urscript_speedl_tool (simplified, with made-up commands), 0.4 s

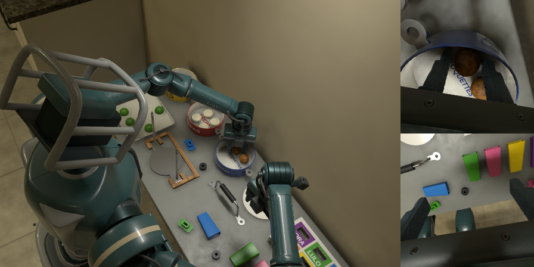R 206 968 461, 1 100 0, 50 0 -87, 110. L 183 1186 826, 0 100 0, 99 0 -14, 43. Base. Camera 1214, 3 80 60, 100 -4 0

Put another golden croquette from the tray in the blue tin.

right: speedl(in_tool([0.000, 0.000, 0.000, 0.00, 0.00, 0.00]), a=5)
right: rq_move(0)
left: speedl(in_tool([0.000, 0.000, -0.032, 0.00, 0.00, 0.00]), a=5)
left: rq_move(155)
set_base([0.000, 0.000, 0.000])
